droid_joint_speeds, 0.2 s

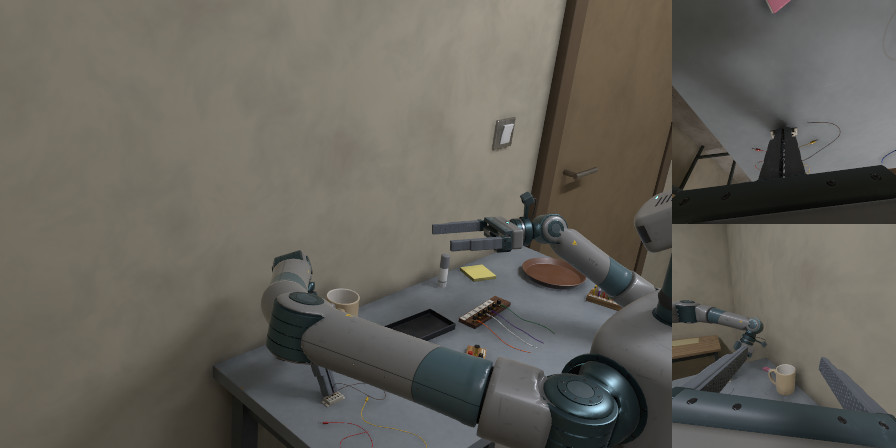R joints 40 52 -22 114 -79 40 -17, 655 -193 252, 53 85 -7, 83 -53 -14, 128. L joints 94 27 -105 70 -61 101 44, 606 201 22, -51 -1 -86, 3 -100 0, 3. Torso joints 579. Camera -280 1054 913, 67 -63 -39, -67 -74 7

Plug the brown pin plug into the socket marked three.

[0.00, 0.00, 0.00, 0.00, 0.00, 0.00, 0.00, 0.00, 0.00, 0.00, 0.00, 0.00, 0.01, 0.00, 0.02, 1.00, 0.001]
